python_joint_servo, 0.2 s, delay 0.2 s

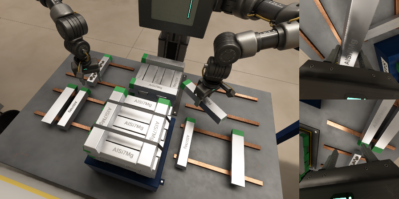R joints 108 40 -117 109 -71 8 -56, 499 -300 146, 0 0 -100, 55 -83 0, 70. L joints 109 34 -115 121 -70 6 46, 457 236 155, 0 1 -100, 79 -62 0, 54. Torso joints 789. Base. Camera 936 121 788, -54 -15 -83, -29 96 2
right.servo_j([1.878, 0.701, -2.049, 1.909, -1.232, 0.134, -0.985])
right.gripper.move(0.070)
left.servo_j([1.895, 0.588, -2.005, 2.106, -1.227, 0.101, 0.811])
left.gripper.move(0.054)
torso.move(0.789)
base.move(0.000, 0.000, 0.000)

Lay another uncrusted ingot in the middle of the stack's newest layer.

right.servo_j([1.834, 0.740, -2.093, 1.613, -1.223, 0.178, -0.998])
left.servo_j([1.886, 0.349, -1.908, 2.233, -1.213, 0.102, 1.472])
left.gripper.move(0.044)
